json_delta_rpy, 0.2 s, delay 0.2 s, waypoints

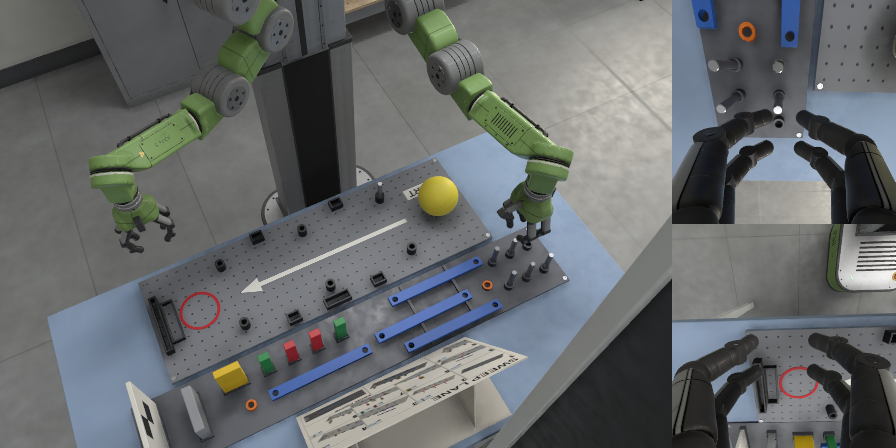R 260 -532 140, 0 0 -100, 0 100 0, 49, tips 18 -32 147, 18 32 147, -18 32 147, -18 -32 147. L 601 250 106, -1 1 -100, -100 -1 1, 22, tips 18 19 147, 18 -19 146, -18 -19 146, -18 19 147. Base. Camera 1099 -386 1325, -49 18 -85, 42 91 -5

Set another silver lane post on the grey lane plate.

{"right": {"position": {"x": -0.8, "y": -0.3, "z": 0.0}, "rotation": {"roll": 0.0, "pitch": -0.1, "yaw": 0.0}, "thumb": {"thumb_x": 0.0, "thumb_y": -0.2, "thumb_z": 0.0}, "index": {"index_x": 0.0, "index_y": 0.7, "index_z": 0.2}, "middle": {"middle_x": 0.0, "middle_y": 0.7, "middle_z": 0.2}, "ring": {"ring_x": 0.0, "ring_y": -0.7, "ring_z": 0.2}}, "left": {"position": {"x": 7.5, "y": 4.6, "z": -16.4}, "rotation": {"roll": -0.1, "pitch": -0.9, "yaw": 0.0}, "grip": 0.17, "thumb": {"thumb_x": 0.0, "thumb_y": -1.1, "thumb_z": -1.1}, "index": {"index_x": 0.0, "index_y": 0.2, "index_z": -0.1}, "middle": {"middle_x": 0.0, "middle_y": 1.1, "middle_z": -0.1}, "ring": {"ring_x": 0.0, "ring_y": 0.1, "ring_z": -0.1}}, "base": {"forward": 0.2, "left": 0.4, "turn_left": 0.0}}
